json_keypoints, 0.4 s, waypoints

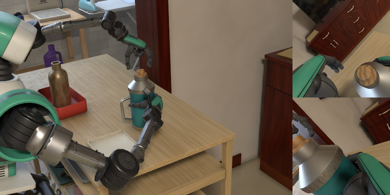R 601 116 115, -15 97 -21, 99 15 1, 96, tips 15 -10 123, 22 106 124, 5 101 127, -12 101 122, -28 99 105. L 623 169 250, -1 0 -100, -96 27 1, 71, tips 15 -4 124, 24 -90 126, 6 -90 125, -10 -40 65, -22 -40 58. Base. Camera -106 -1211 834, 43 79 -42, 86 -50 -6
{"right": {"points": [618.8, 0.2, 139.7, 544.0, 107.6, 114.5, 658.7, 125.0, 115.5], "thumb": [15.5, -10.3, 123.0], "index": [21.8, 105.8, 124.0], "middle": [4.5, 101.2, 126.6], "ring": [-11.8, 101.1, 122.4], "little": [-27.5, 99.3, 105.0]}, "left": {"points": [624.5, 169.8, 370.2, 579.5, 181.5, 250.5, 667.4, 157.0, 249.8], "thumb": [15.3, -3.9, 124.1], "index": [24.0, -90.3, 125.6], "middle": [6.5, -89.9, 125.4], "ring": [-9.8, -40.1, 65.2], "little": [-21.6, -39.9, 57.9]}, "base": [0.0, 0.0, 0.000]}

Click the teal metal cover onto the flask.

{"right": {"points": [618.8, 0.2, 139.9, 550.2, 108.4, 114.2, 652.8, 124.1, 115.4], "thumb": [13.5, 18.7, 125.0], "index": [20.8, 79.4, 128.9], "middle": [4.6, 88.4, 127.1], "ring": [-11.4, 94.0, 123.5], "little": [-27.8, 100.0, 104.6]}, "left": {"points": [675.6, 291.5, 275.6, 629.7, 293.9, 155.7, 720.9, 288.0, 155.5], "thumb": [15.4, -3.7, 124.1], "index": [23.9, -89.6, 125.1], "middle": [6.4, -90.2, 125.1], "ring": [-9.9, -40.5, 65.1], "little": [-21.6, -39.7, 59.2]}, "base": [0.0, -0.1, 0.000]}
